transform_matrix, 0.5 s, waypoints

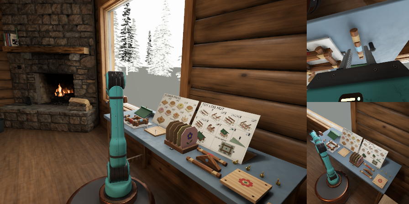R 376 545 70, 33 -1 -94, 4 100 0, 36. Base. Camera -448 -938 540, 63 74 -21, 76 -64 3
matrix: -0.942 0.037 0.334 0.376 0.036 0.999 -0.011 0.545 -0.334 0.002 -0.943 0.070; gripper: 0.036
base: 0.000 0.000 0.000

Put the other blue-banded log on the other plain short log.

matrix: -0.942 0.037 0.334 0.395 0.036 0.999 -0.009 0.544 -0.334 0.004 -0.943 0.018
